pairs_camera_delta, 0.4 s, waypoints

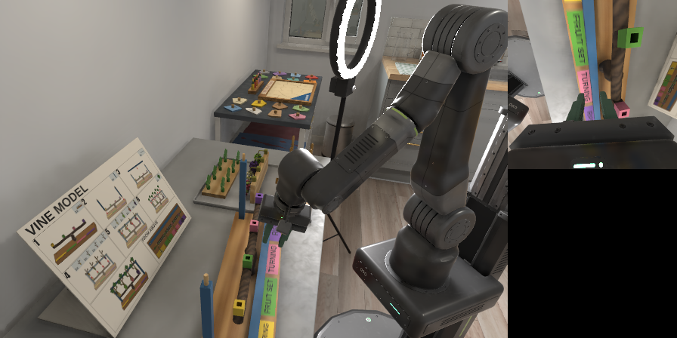R 48 171 822, -21 74 63, -97 -26 -2, 28. Base. Camera 692, 4 -86 -51

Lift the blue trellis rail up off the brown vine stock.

position x=-22 y=+61 z=+38 rotation rx=-0.3 ry=-0.1 rz=+0.1 | base forward=+0 left=+0 turn_left=+0.0
